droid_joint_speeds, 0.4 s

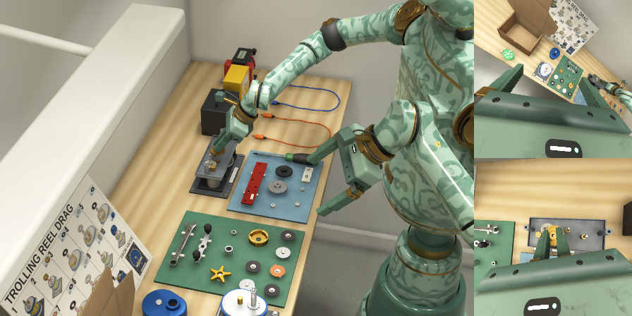R joints 45 52 -67 92 48 -61 -106, 538 -332 127, 57 -5 -82, -10 -99 -1, 14. L joints 64 79 -26 137 118 -104 -90, 391 306 518, 66 -17 -73, -2 -98 21, 110. Torso joints 474. Base. Camera 636 1297 1396, -7 -77 -63, -99 10 -1

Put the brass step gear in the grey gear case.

[-0.01, 0.01, 0.00, 0.01, -0.01, 0.01, 0.01, 1.00, 0.00, 0.00, 0.00, 0.00, 0.00, 0.00, 0.00, 0.00, 0.000, 0.000, 0.000, 0.000]
